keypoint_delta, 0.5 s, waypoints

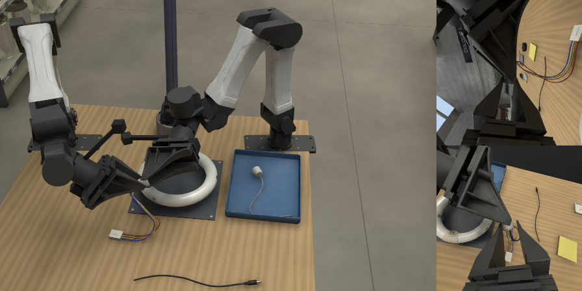R -161 777 784, 76 65 -4, 19 -28 -94, 29. L -147 780 794, -22 10 -97, 26 96 4, 21. Camera 933, 1 65 76, 100 -1 0

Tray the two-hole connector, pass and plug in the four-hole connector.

R501502501502495485495506519 L500500499504513500497484500
